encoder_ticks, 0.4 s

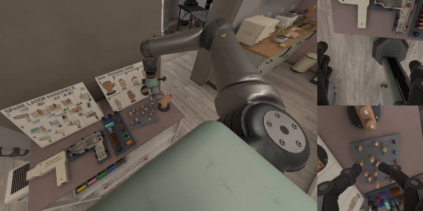R joints 104 43 -119 89 -72 13 -24, 561 -299 196, -5 2 -100, -94 34 5, 26, tips 0 -23 145, 23 102 129, 0 21 146, -23 102 129. L joints -16 135 23 123 -64 34 -123, 427 339 391, 0 0 -100, 0 -100 0, 126, tips 0 76 145, 23 -74 147, 0 -74 147, -23 -74 147. Torso joints 815. Base. Head -35 53. Camera 116 -42 743, 49 -34 -80, -57 -82 0
3230,2532,697,3063,1230,2196,1772,26,0,-23,145,23,102,129,0,21,146,-23,102,129,1863,3580,2307,3452,1325,2439,653,126,0,76,145,23,-74,147,0,-74,147,-23,-74,147,815,0,0,2048,1651,2652

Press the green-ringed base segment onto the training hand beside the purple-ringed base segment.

3133,2432,700,3000,1297,2155,1761,25,0,-22,145,23,102,129,0,21,146,-23,102,129,1863,3579,2307,3453,1325,2439,654,126,0,76,145,23,-74,147,0,-74,147,-23,-74,147,815,0,0,2048,1652,2652
